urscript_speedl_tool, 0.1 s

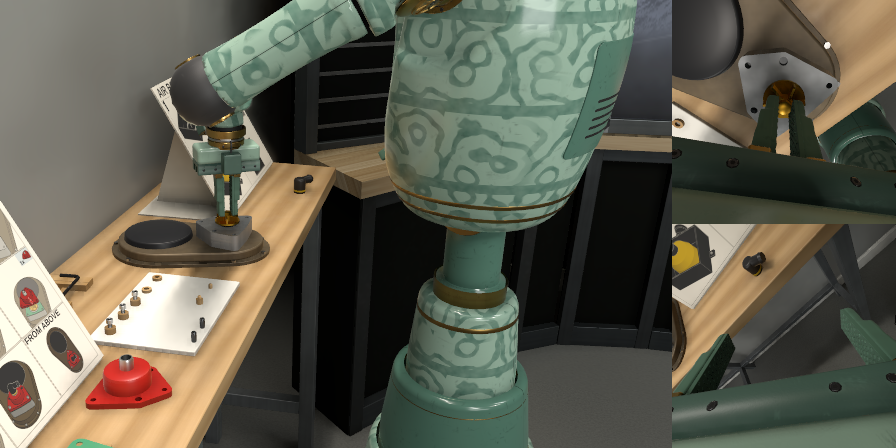R 151 469 1598, -77 62 16, 47 39 79, 110. L -179 479 1274, 0 100 0, 93 0 38, 13. Base. Camera 1422, 1 37 93, 100 -4 0

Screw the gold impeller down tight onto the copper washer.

speedl(in_tool([0.000, 0.000, 0.000, 0.00, 0.00, 0.00]), a=5) # right
rq_move(0) # right
speedl(in_tool([0.005, 0.008, 0.001, -0.03, -0.05, 1.93]), a=5) # left
rq_move(255) # left
set_base([0.000, 0.000, 0.00])
